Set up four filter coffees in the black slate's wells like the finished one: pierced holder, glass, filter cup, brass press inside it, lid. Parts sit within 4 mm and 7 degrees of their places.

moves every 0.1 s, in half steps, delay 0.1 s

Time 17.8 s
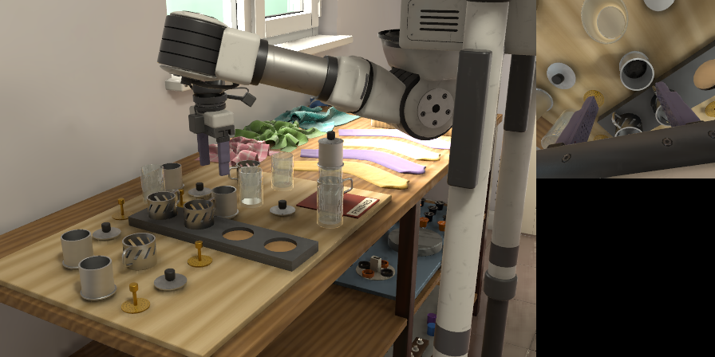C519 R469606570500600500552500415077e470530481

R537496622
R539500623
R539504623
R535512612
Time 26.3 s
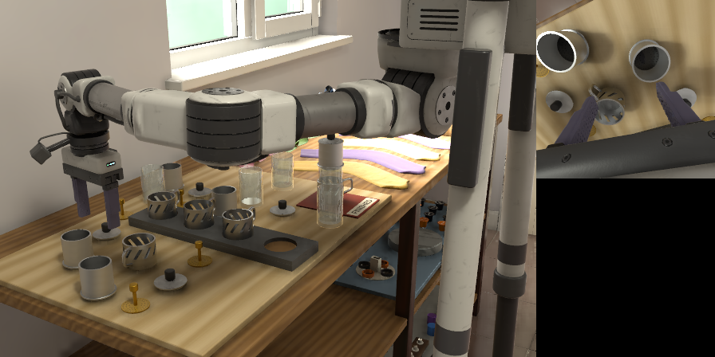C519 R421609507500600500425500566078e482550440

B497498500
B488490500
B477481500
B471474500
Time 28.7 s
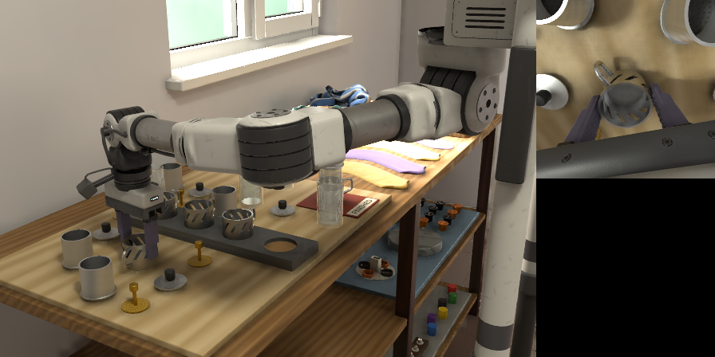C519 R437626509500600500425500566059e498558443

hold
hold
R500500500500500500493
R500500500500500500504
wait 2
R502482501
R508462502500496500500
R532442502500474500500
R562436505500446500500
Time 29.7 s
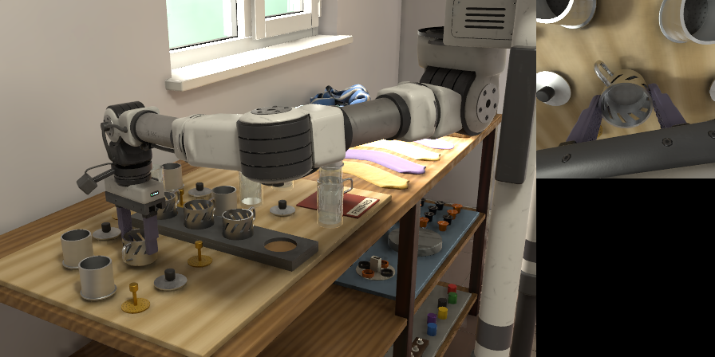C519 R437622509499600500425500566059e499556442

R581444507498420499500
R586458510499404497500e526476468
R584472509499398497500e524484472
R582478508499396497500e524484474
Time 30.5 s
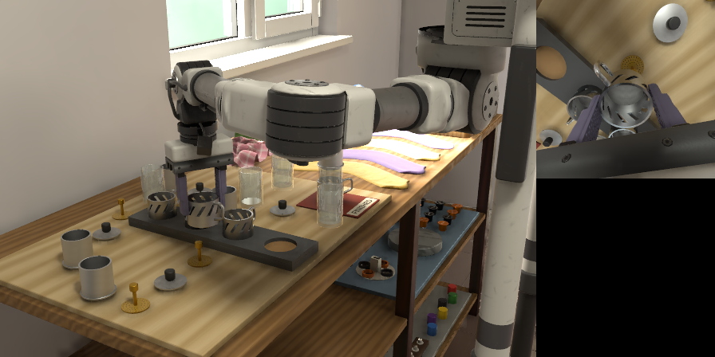C519 R468607513500600499414499449059e508546432

R576490507501394498500
R578492508498394499500
R580496509498396499500
R584500509498396499500e512482493
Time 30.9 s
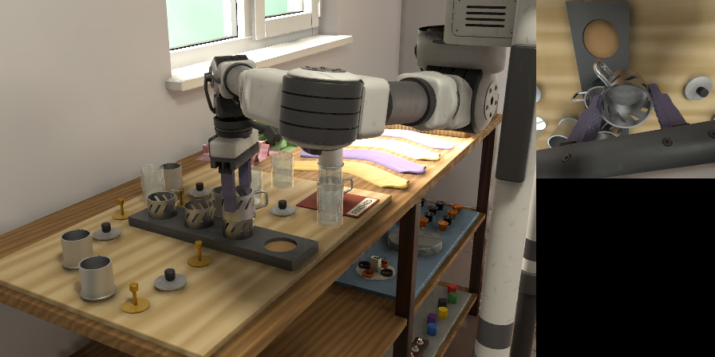C519 R484605515500600500472500404059e512541429

R589512509499398497500
R585524507498406499500
R561534507500430500500
R533536505500458500500
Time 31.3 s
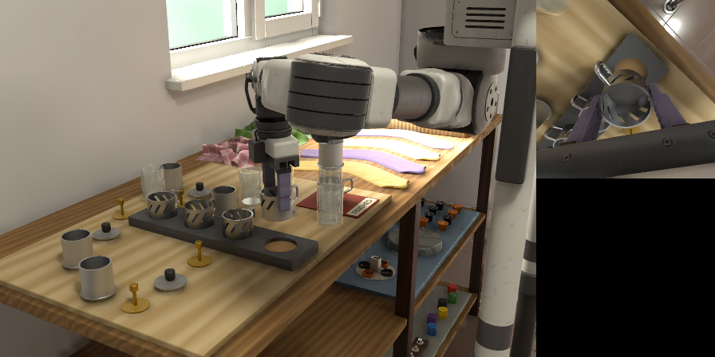C519 R502608517500600500541500409059e514537428

R513524502501482498500
hold
hold
hold
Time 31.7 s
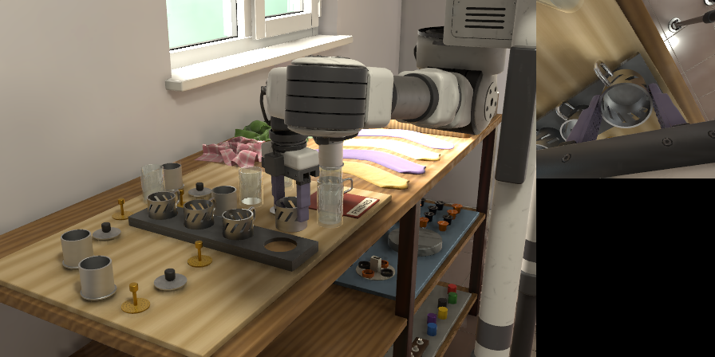C519 R506613517501600500558500418059e513539428

hold
hold
R486508493499498502500
R471520486
R471532486499498502500
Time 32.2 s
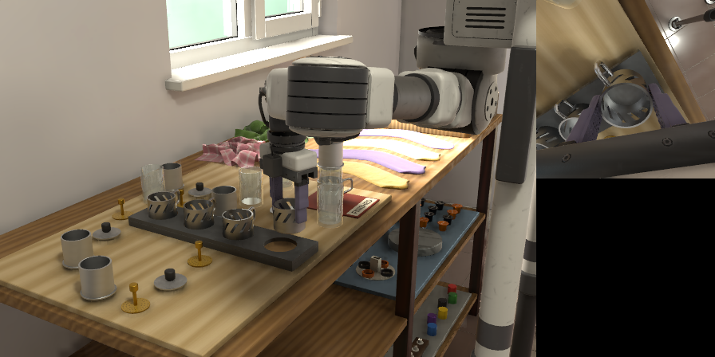C519 R504614517500600500558500419059e513539428

R481538489499498502500
R492534494
R498526499502500501511
R499514502502500501500
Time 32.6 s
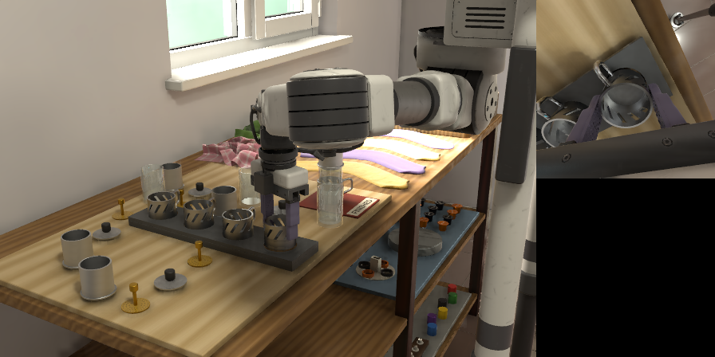C519 R501621515500600500559500419059e514542427

R500506500
R500502500
hold
hold
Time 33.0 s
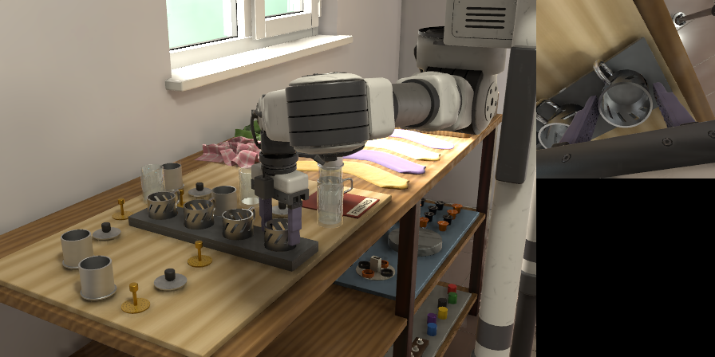C519 R501622515499600500559501419070e514543427

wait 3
R500482500
R501462503
R501446512
R502442529
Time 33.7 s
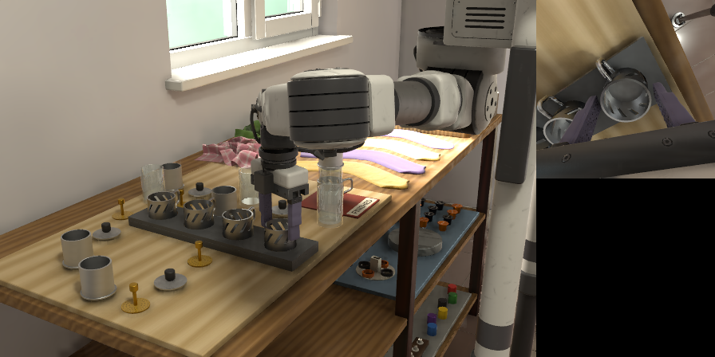C519 R501619515499600500559501419070e514541427

R501450567498500499500e446480558
R504462604
R505474629
R505480635
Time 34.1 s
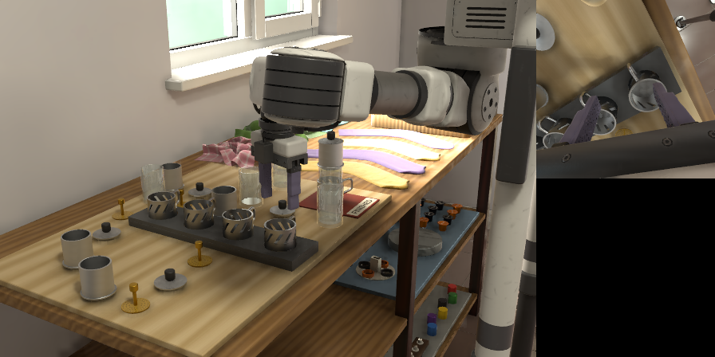C519 R501608528499600500559500419070e504537438

R505486639
R506490642
R506492642e458502648
R506492642e472506644
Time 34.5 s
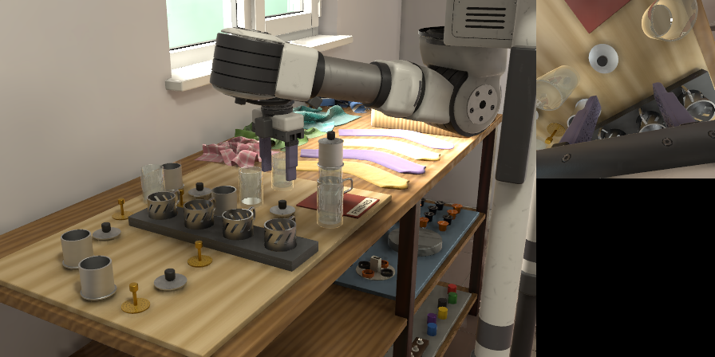C519 R502605556500600499559500419070e489534468

R506492642e484508641
R505494639501500503500e496510640
R505494631e506508627
R503496619
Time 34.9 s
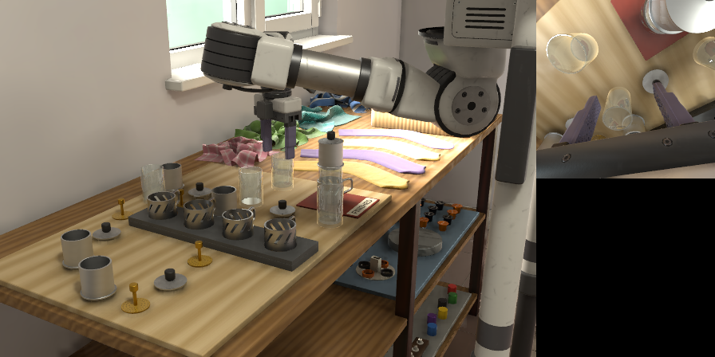C519 R503603586500600499559500419070e484535498

R500496589
R499498557
R499500526
hold
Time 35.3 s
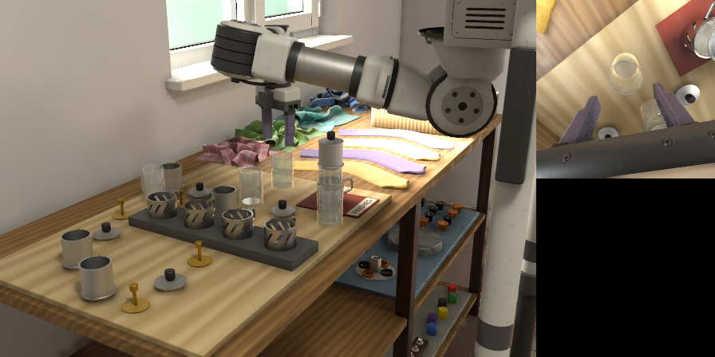C519 R504602605499600499559500419070e487537516

hold
R498500499
hold
hold
R498500499
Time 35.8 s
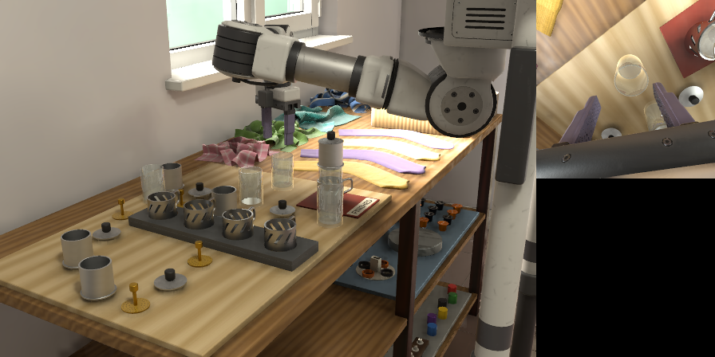C519 R504602606499600500559500419070e487537517

hold
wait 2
R506512496
R512528493
R511550492501500498500
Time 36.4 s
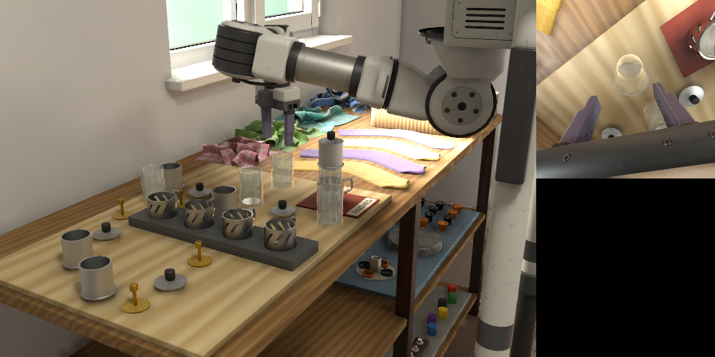C519 R504603606499600500559500419070e487537517

R506564496
R503560499
R502542501500500500478
R503522499
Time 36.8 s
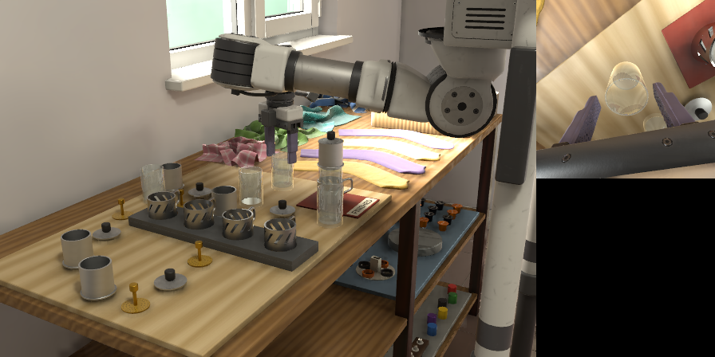C519 R505614605500600500559500419070e486542517

R500510500
hold
hold
hold
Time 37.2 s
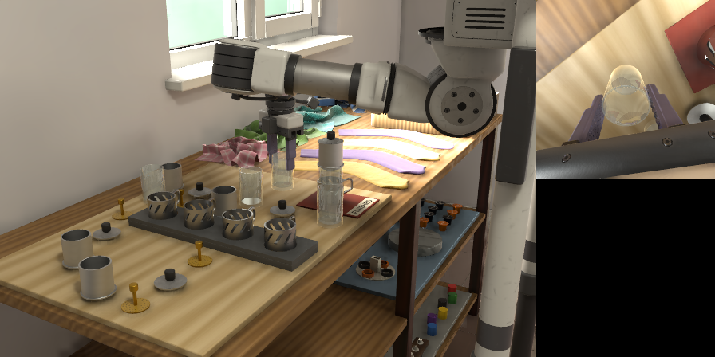C519 R506618605500600500559500419053e486544517

hold
R500500500500500500493
R500500500500500500504
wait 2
R500482500
R496460498
R488428492
R475406482
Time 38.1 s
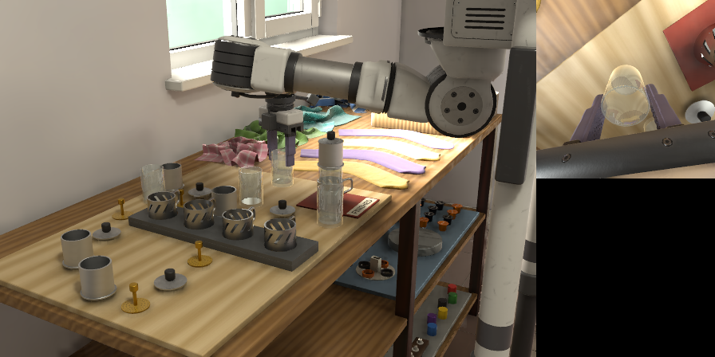C519 R505614605500600500559500419052e486542517

R451402463
R425418444
R405444430500500500500e491484416
R393466423
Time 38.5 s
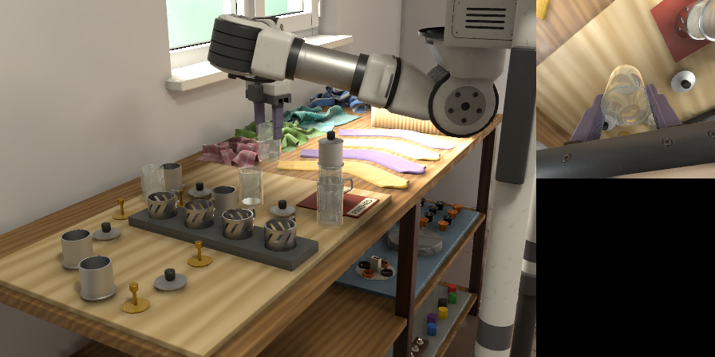C519 R496596598500600500559500419052e486533507

R388488418
R386500417
R386508417
R386510417
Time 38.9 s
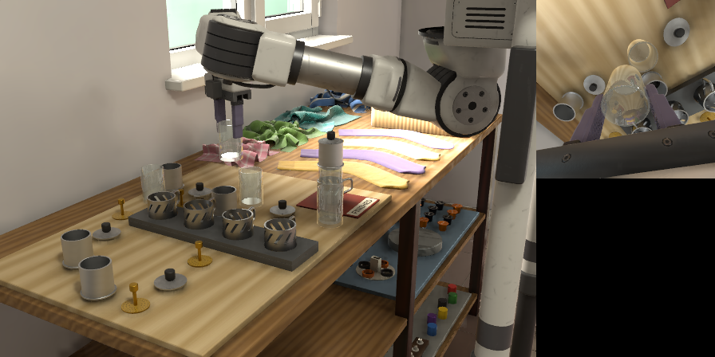C519 R474592581500600500559500419052e485533490

R393508423
R405508430
R429506449
R454504467
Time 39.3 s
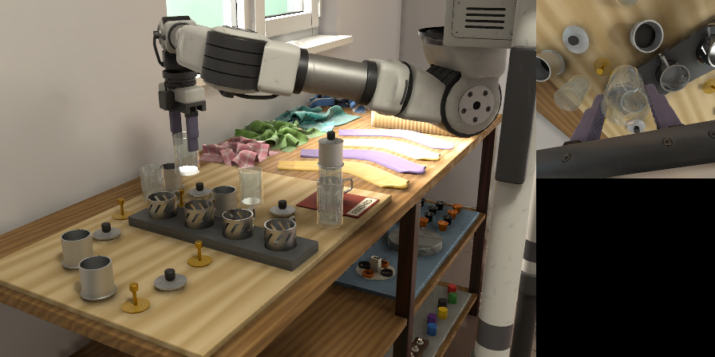C519 R452593564500600500559500419052e485536480

R478500485
R494500495
hold
R500498500502500501500
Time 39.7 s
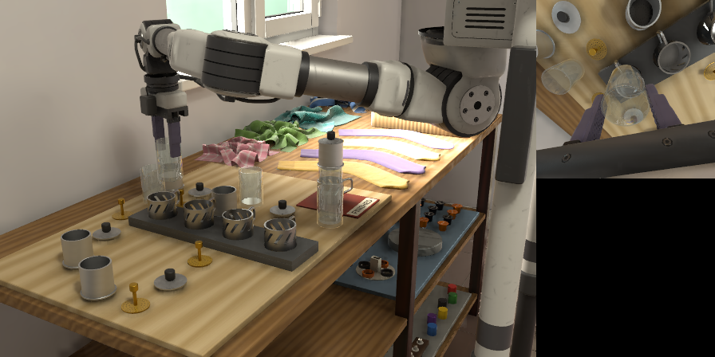C519 R446594559500600500559500419052e486536478

hold
hold
hold
hold
R502500501
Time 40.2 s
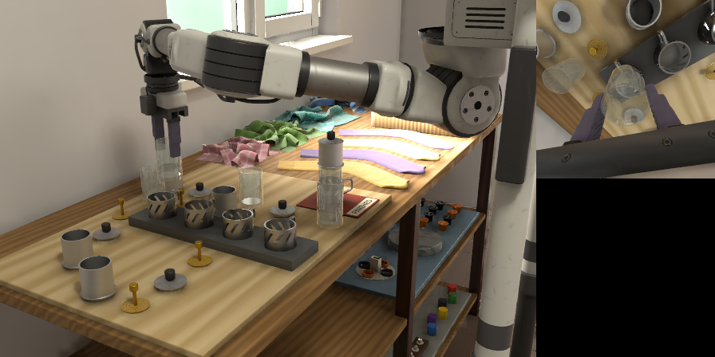C519 R445594559499600500559501419052e486536477

hold
R502500501
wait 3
R489506490
R475514482
R473528478
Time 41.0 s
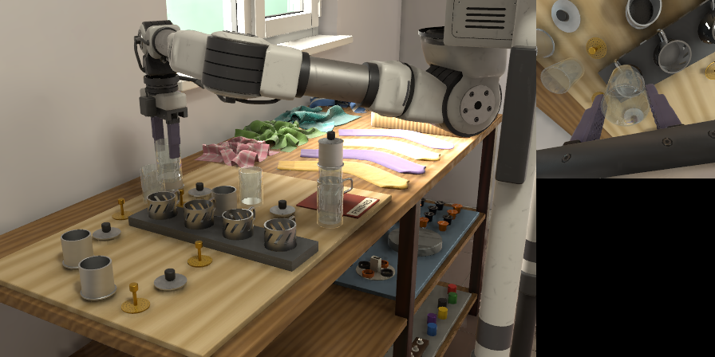C519 R444595558499600500559501419052e486537477

R477536483
R487534490497500501500
R495530496
R500536500
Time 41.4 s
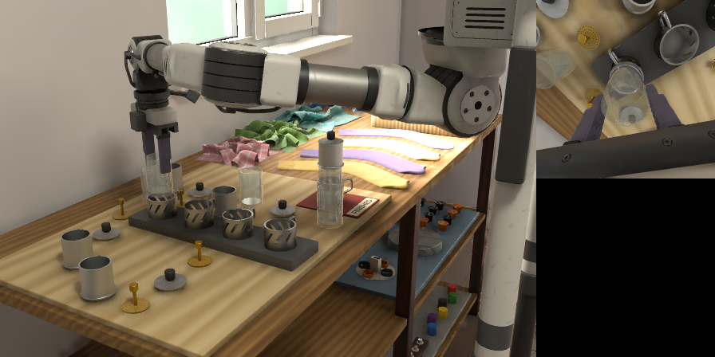C519 R440602555499600499559500419052e485540476

R502548501
R500550500
R500542500500500500512
R500526500
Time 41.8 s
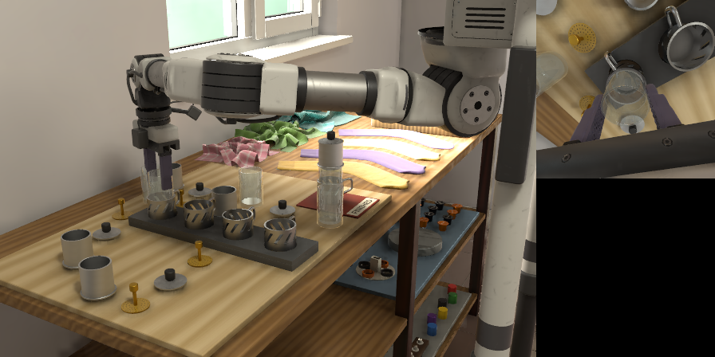C519 R440611555499600499559500419052e485544476

hold
R500500500
hold
hold
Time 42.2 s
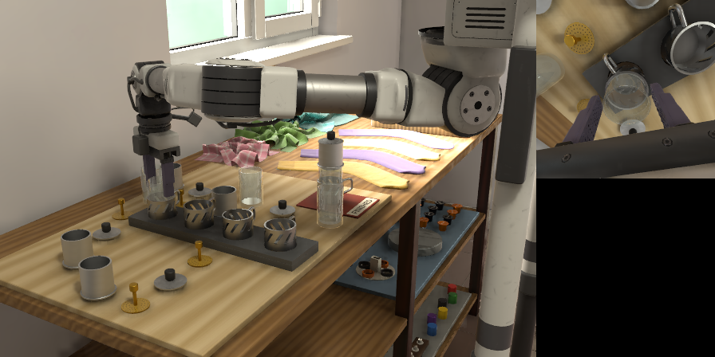C519 R441613555499600499559500419064e484546476

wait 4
R500488500e502500496
R500470500e502494496
R499450502
R498440510500500500506
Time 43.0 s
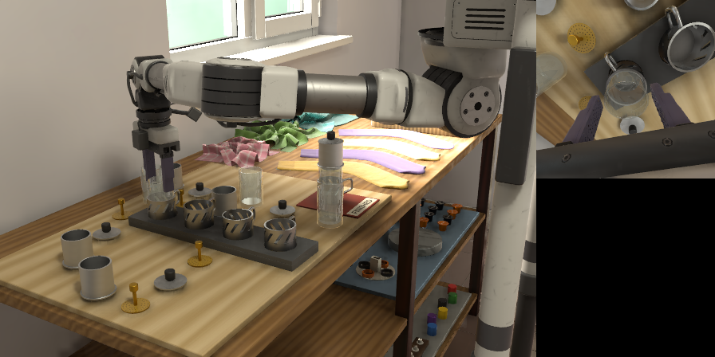C519 R441609555499600499559500419064e485545476

R493448534
R485464559
R476486588
R472502606
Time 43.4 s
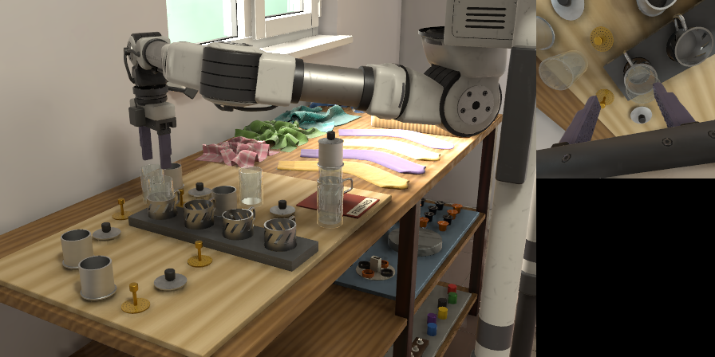C519 R438600564499600499559500419070e484541483

R474510607
R476512593502500501500
R482510567
R487508542
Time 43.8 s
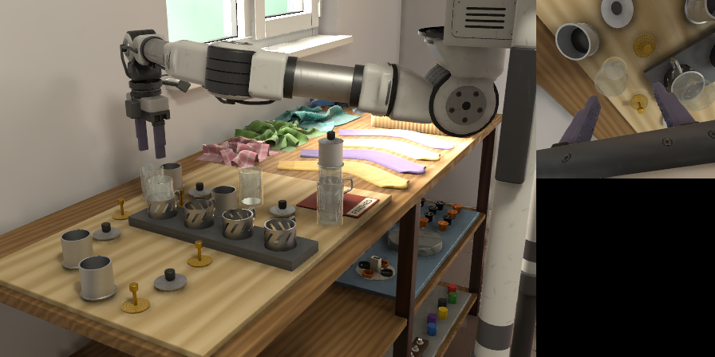C519 R433602584500600500559500419070e484544507

R492504521
R497502507
hold
hold
R500514500
